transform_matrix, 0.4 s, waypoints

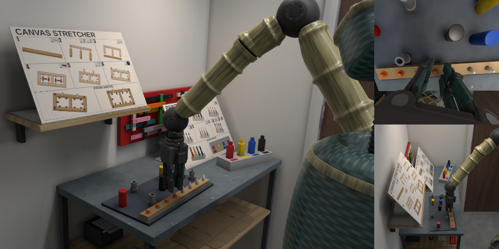R 666 1 866, -1 -1 -100, -11 -99 1, 24. Base. Camera -167 715 1368, 71 -65 -25, -66 -75 5
matrix: 0.994 -0.112 -0.006 0.666 -0.112 -0.994 -0.009 0.001 -0.005 0.010 -1.000 0.866; gripper: 0.024
base: 0.000 0.000 0.000

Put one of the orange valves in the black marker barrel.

matrix: 0.994 -0.112 -0.004 0.667 -0.112 -0.994 -0.007 0.001 -0.004 0.008 -1.000 0.845
